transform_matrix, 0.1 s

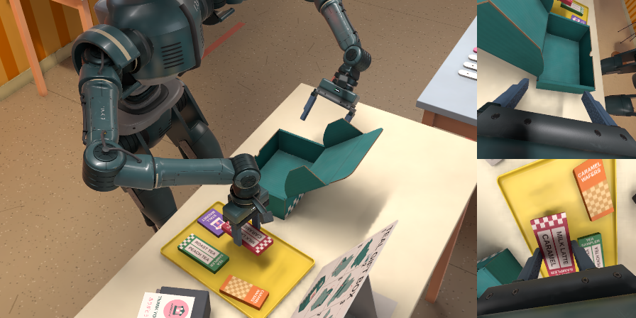R 470 -260 75, 0 0 -100, -19 -98 -1, 55. L 459 150 119, -15 -66 -73, -99 9 11, 104. Base. Camera 989 -1040 1179, -42 61 -68, 84 54 -3
right matrix: 0.981 -0.194 0.004 0.470 -0.194 -0.981 0.004 -0.260 0.003 -0.005 -1.000 0.075; gripper: 0.055
left matrix: 0.008 -0.989 -0.147 0.459 -0.742 0.092 -0.664 0.150 0.670 0.114 -0.733 0.119; gripper: 0.104
base: 0.000 0.000 0.000

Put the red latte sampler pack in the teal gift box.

right matrix: 0.967 -0.253 0.004 0.466 -0.253 -0.967 0.004 -0.251 0.003 -0.005 -1.000 0.084; gripper: 0.052
left matrix: 0.008 -0.989 -0.146 0.459 -0.742 0.092 -0.664 0.150 0.670 0.114 -0.733 0.119
